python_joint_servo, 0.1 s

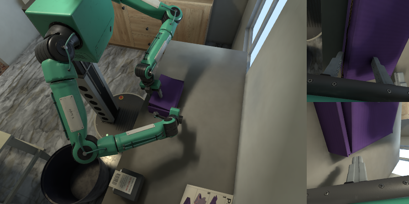R joints 27 46 -48 92 97 -57 20, 542 -185 904, 5 76 -65, 5 65 76, 0. L joints 66 4 -104 104 50 -84 10, 402 -107 923, 22 -2 -98, 97 -11 22, 62. Torso joints 798. Base. Camera 595 -663 1812, -19 49 -85, 97 22 -9
right.servo_j([0.477, 0.803, -0.838, 1.606, 1.699, -0.989, 0.344])
right.gripper.move(0.000)
left.servo_j([1.146, 0.062, -1.816, 1.815, 0.868, -1.472, 0.180])
left.gripper.move(0.062)
torso.move(0.798)
base.move(0.000, 0.000, 0.000)

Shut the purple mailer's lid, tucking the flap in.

right.servo_j([0.483, 0.893, -0.823, 1.675, 1.674, -1.016, 0.318])
left.servo_j([1.127, 0.074, -1.768, 1.755, 1.020, -1.449, 0.078])
left.gripper.move(0.065)
